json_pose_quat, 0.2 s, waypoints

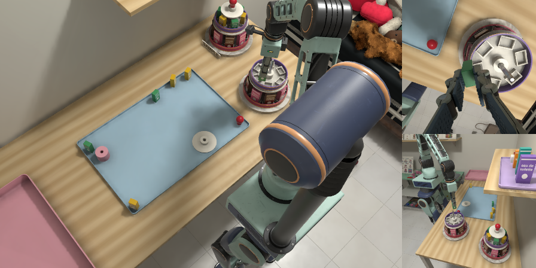R 383 -297 229, 0 1 -100, 61 -79 -1, 18. Base. Camera -136 499 1374, 36 -34 -87, -66 -75 2
{"arm": {"position": [0.383, -0.297, 0.229], "rotation": [0.004, -0.946, -0.324, -0.002], "gripper": 0.018}, "base": [0.000, 0.000, 0.000]}

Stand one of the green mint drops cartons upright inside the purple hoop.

{"arm": {"position": [0.373, -0.324, 0.209], "rotation": [0.000, -0.942, -0.336, 0.000], "gripper": 0.017}}
